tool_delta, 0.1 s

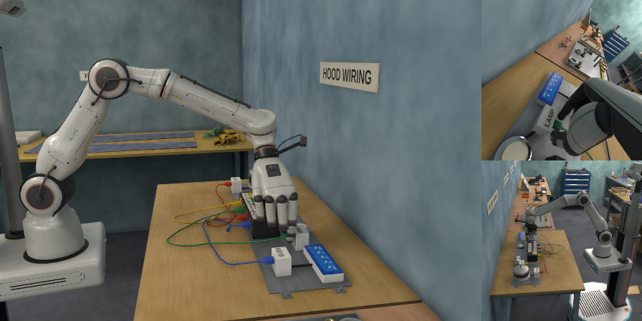R 112 439 983, 10 99 3, 11 2 -99, 13, tips 21 43 176, 22 91 179, 9 61 105, -14 57 93, -30 55 85. Base. Camera 483, 0 24 97, 100 2 0

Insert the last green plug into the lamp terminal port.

R498500492500500500509t500493500i500507499m500500500r500500500l500500499
